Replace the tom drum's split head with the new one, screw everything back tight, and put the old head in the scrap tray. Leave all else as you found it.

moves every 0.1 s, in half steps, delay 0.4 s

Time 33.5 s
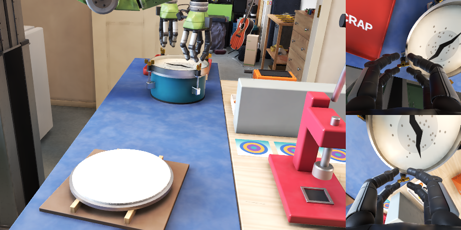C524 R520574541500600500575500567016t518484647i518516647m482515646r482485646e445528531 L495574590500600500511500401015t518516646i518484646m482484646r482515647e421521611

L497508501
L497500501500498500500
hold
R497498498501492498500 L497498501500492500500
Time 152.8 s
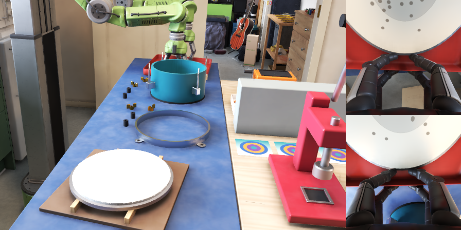C524 R504613614501600499599499484024t518478646i518518646m482518646r482481646e426548609 L514612679500600500401500516022t518519646i518481646m482482646r482518646e439548696

R498500496i500503501 L499500506
R498498496m500501500 L499500506i500498501
R497488498i500501500 L498498503t501502500i500498501
R498474499 L499494502
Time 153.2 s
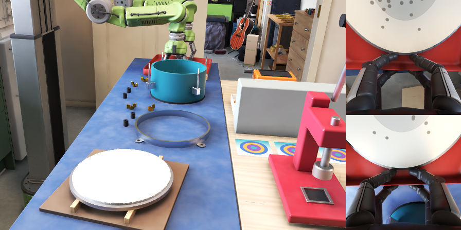C524 R504613613501600500599499484026t518479646i518520646m482520646r482480647e426549609 L514612680500600500401500516024t518520646i518480646m482480646r482520646e439548696

R497458501500498500500 L499486502
R497446501500496500500 L499480502t500499500
R495430501499486502500 L497476501i500501500
R493412500499472502500 L496474500
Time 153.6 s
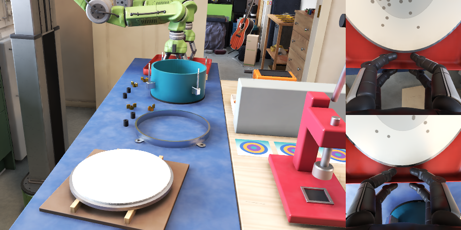C524 R503611613501600500599499484028t518478647i518522647m482521647r482478646e426548609 L514612680500600500401500516028t519522646i518478646m482479646r482521646e439548696

R490404501499460502500 L497472501
R490402501500448500500 L497470501
R488424504499426502500 L497468501
R484450504499406502500 L500464500
